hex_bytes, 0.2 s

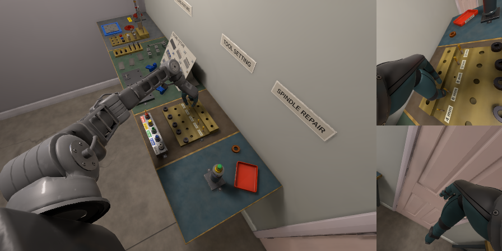R 345 299 -346, 0 100 0, 89 0 45, 96, tips 15 -12 123, 21 106 124, 4 106 125, -13 107 122. L 9 706 617, 0 100 0, -95 0 32, 8, tips 15 -30 125, 15 -63 126, 7 -44 74, -10 -40 66. Base. Head 63 56. Camera 783, 0 83 56, 100 0 0

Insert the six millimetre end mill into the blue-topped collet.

8008008008008008000008008008008008008008008008008008008007F280F8B5800800800E9F800800800800800800800800800800800800800800800800800
